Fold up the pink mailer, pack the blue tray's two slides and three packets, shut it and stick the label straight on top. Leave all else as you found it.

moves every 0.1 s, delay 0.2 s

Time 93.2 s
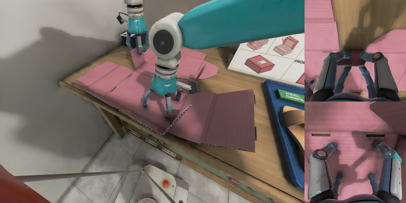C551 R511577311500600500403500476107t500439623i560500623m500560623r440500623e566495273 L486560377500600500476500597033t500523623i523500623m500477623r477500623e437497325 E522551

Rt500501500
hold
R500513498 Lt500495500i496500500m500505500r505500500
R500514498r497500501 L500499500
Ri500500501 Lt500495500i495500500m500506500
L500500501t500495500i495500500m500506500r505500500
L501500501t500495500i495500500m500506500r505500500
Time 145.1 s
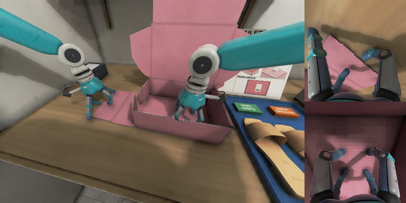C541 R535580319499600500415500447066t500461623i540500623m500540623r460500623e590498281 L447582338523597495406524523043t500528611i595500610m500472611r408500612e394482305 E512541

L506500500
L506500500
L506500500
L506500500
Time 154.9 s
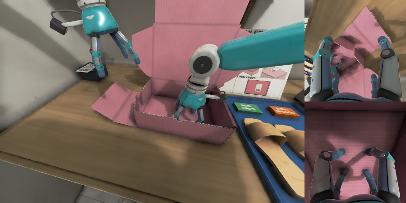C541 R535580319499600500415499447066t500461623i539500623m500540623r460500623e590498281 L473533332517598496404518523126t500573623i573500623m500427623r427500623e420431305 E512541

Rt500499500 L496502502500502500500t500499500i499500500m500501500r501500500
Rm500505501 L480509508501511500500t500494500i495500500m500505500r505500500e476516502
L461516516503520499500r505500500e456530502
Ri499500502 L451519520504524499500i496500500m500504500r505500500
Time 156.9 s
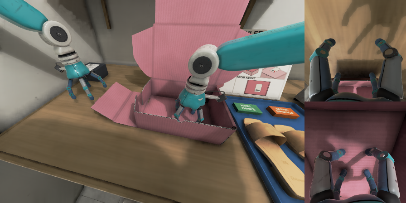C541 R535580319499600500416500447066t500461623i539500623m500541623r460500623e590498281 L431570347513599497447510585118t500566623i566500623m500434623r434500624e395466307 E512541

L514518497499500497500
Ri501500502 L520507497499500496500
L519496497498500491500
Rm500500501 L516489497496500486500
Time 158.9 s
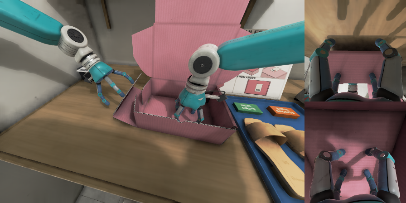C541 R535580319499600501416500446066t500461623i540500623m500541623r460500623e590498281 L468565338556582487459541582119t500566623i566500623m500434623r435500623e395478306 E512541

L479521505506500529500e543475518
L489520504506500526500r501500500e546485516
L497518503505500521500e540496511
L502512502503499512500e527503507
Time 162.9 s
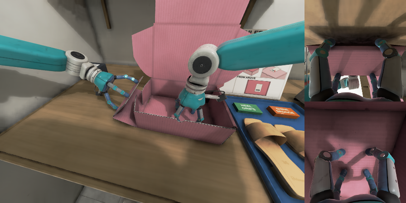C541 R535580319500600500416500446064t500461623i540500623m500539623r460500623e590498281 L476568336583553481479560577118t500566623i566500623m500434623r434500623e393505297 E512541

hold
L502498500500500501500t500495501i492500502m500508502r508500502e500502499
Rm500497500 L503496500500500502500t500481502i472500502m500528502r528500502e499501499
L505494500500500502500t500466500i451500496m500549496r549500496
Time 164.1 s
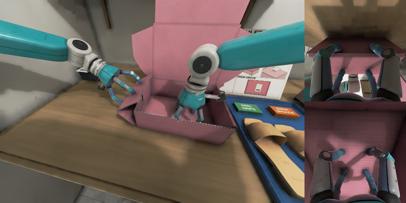C541 R535580319500600500416500446064t500461623i540500623m500539623r460500623e590498281 L481562335577562482474556579103t500559624i557500624m500442624r442500624e393498300 E512541

Rm500499500r488500501 L501499501i488500504m500515506r514500504
Ri503500501 L502498501500500501500i489500504m500521508r513500504
L504497500500500502500t500498501m500518506r511500503
L509493499501500504500r510500502
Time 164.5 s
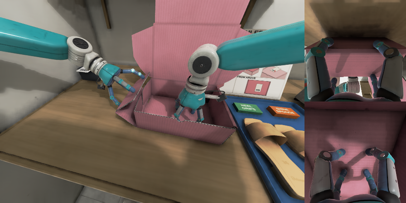C541 R535580319500600501416500446064t500461623i540500623m500539623r460500623e590498281 L482562335576562483473555579125t500561623i566500621m500423617r434500621e393498300 E512541

Rm500499501 L511492498501500505500i497500500
L508495499t500498500r505500500
Rt500499500i502500502 L503499500500500501500i497500500
Rm500500501r488500502 Lt500498500i497500500r501500500
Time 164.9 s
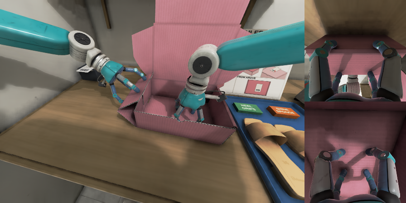C541 R535580319500600501416500446065t500461623i540500622m500539623r460500623e590498281 L485560334573566484470553579108t500560623i562500623m500440623r443500624e394494302 E512541

Lt500498500i497500501
L503498501500500502500i497500501r499500500
L510495500501501505500i497500501r499500500
Ri502500503 L518493498502501508500t500498500i496500500m500501500
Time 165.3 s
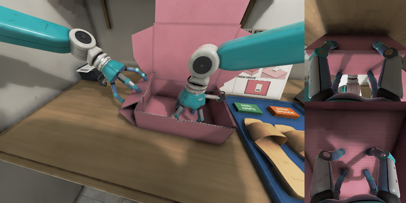C541 R535580319499600501416500446065t500460623i540500623m500539623r460500623e590498281 L485559334573567484469553579106t500560623i560500623m500440623r445500624e395494303 E512541

L521494497502500510500i496500500r498500499
Rm500501502 L520497497502500512500i497500500e526474517
L520500496502500513500m500501500
Rm500501501 L517504497503500514500m500502500
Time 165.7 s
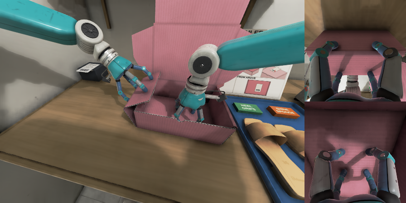C541 R535580319500600500416500446065t500460623i540500623m500539623r460500623e590498281 L491557333565574485464547581104t500558623i559500623m500441623r443500624e400488307 E512541

R500515497 L510509498503500515500r501500500
Rm500502501 L504512500504500516500t500498501i495500501m500504501r505500501
L502514500504500517500t500493501i489500501m500511501r512500501
L501516501504500518500t500493501i488500501m500512501r513500501
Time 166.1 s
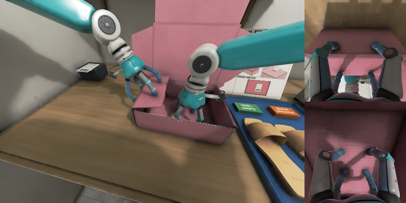C541 R535580320500600500416500446065t500460623i540500623m500539623r460500623e590498281 L497559332549587489456536583103t500558623i558500623m500442623r441500623e413478313 E512541

L499517501504500517500t500493500i489500500m500511500r512500500
L499517501504500516500t500493500i489500500m500510500r512500500e533495502
Ri502500501m500503500 L497517501503500516500t500492499i489500499m500512499r513500499
L497515502503500515500t500495499i493500499m500509499r510500499
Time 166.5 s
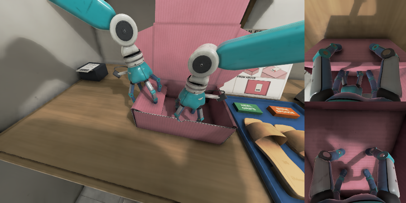C541 R535580320500600500416500446065t500460623i540500623m500539623r460500623e589498281 L497565332526596494449518584088t500551624i548500624m500450624r450500623e427474316 E512541

L497513502503500513500t500499500i500500499m500503500r504500500
L498511501502500510500i505500500m500498500r498500500
Ri502500502 L498513501t500501500
Rm500504501 L499513501t500498500i497500500m500502500r502500500
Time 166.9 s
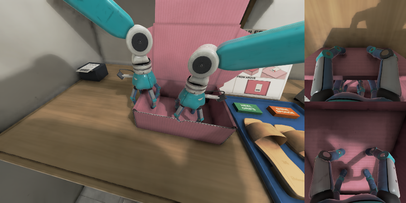C541 R535580320500600501416500446065t500460623i540500623m500539623r460500623e590498281 L496572332505600499447503585072t500544623i539500623m500458623r458500623e439474316 E512541

L499508501t500493499i488500499m500511499r511500499
L500503500
L500501501t500499500i503500500m500500501r501500500
Lm500496501r496500501
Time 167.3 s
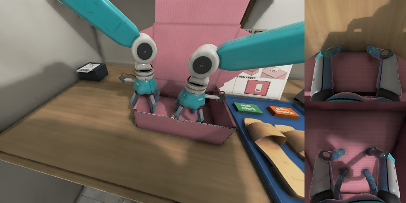C541 R535580319500600501416500446065t500460623i540500623m500539623r460500623e590498281 L495576332500600500447500585071t500542623i539500623m500458623r458500623e442477315 E512541

Rr489500501 Lm500495501
Rm500505501 Lt500499500i501500500m500499500r499500501
L500500501t500498500r501500500
Lm500502499r502500500
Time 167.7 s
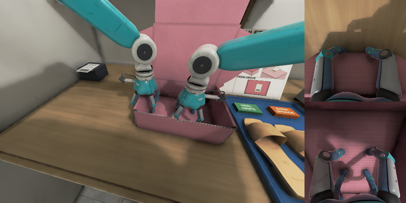C541 R535580320500600501416500446065t500460623i540500623m500539623r460500623e590498281 L495577332500600500447500585069t500541623i540500623m500459624r459500623e442477315 E512541

Lm500502499r503500500
Lt500499500i498500500r502500500
L501500500t500490498i486500497m500514497r515500497
Rm500506501 L502499500t500482495i475500493m500525493r526500493
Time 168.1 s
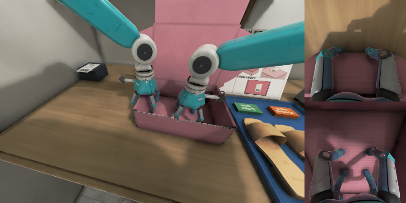C541 R535580320500600500416500446065t500460623i540500623m500539623r460500623e590498281 L496577332500600500447500585067t500539623i539500623m500459623r459500623e442477315 E512541

L503498500t500475491i466500486m500535486r536500485
L503497501t500485494i478500491m500523491r524500490
L502497501500500500500t500496499i490500497m500507499r508500498
Rr489500502 L502497501t500495498i486500495
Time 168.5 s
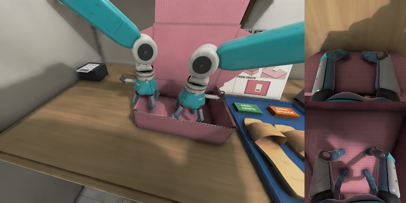C541 R535580319500600500416500446065t500460623i540500623m500539623r460500623e590498281 L496577332500600500447500585039t500527620i527500620m500474620r474500620e443477315 E512541

L501498501t500493498i484500494m501503500
Rm500507501 L500498502t500487494i476501488m501511495r511501495
L500498502t500484492i473501484m501516492r517501492
L499498502i473501484m502517491r517501491
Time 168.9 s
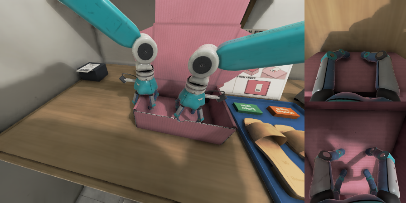C541 R535580319500600500416500446065t500460623i540500623m500539623r460500623e590498281 L496576332500600500447500585034t500526620i526500621m500479619r479500619e442477315 E512541

L499498502i475501486m502518491r518501491
L500498501t500491495i478501487m502516491r516502491
L501498502t500494497i481502488m502512493r512502493
L502497501t500486495i476500486m500518490r518500490
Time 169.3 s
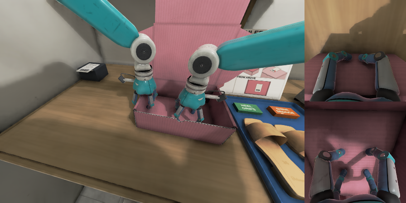C541 R535580319500600500416500446066t500460623i540500623m500539623r460500623e590498281 L495576332500600500447500585022t500518617i519500618m500483617r483500618e442477315 E512541

Rm500507501 L501497501
hold
Ri501500502 L501498501501500501500t500487493i476500484m500519488r519500488
Ri501500503 L501499501501500503500m500519487r519500487
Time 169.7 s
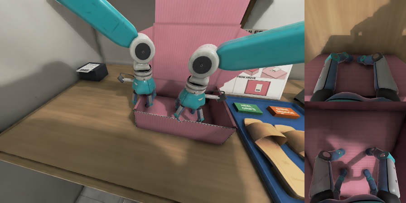C541 R535580320500600500416500446066t500460623i540500623m500540623r460500623e590498281 L494576332500600500447500585012t500514617i515500618m500489616r489500617e441477316 E512541

Rr489500502 L501499501501500504500t500486492
L501498501500500503500
Ri501500502m500506501 L501498501500500503500e508496499
Rm500505501 L501498501501499503500
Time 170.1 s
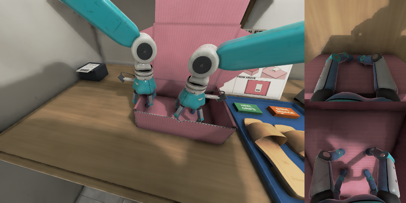C541 R535580319500600500416500446067t500460623i540500623m500541623r460500623e590498281 L494576332497600501447497585012t500514618i515500619m500489617r489500617e443476315 E512541

Rm500504501
hold
hold
Rm500503501 L501499501t500489493i479500486m500515490r515500490
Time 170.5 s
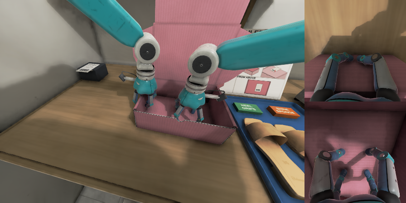C541 R535580319500600500416500446068t500460623i540500624m500542623r460500623e589498281 L494576332493600502447495585012t500514619i515500619m500489617r489500617e445475315 E512541

L501502501t500492495i483500490m500511493r511500493
Rm500502501r490500501 L501504501t500494497i486500492m500509495r509500495
Ri501500501 L501507501t500495497i487500493m500507496r507500496
L501510501t500495498i489500494m500505497r505500497
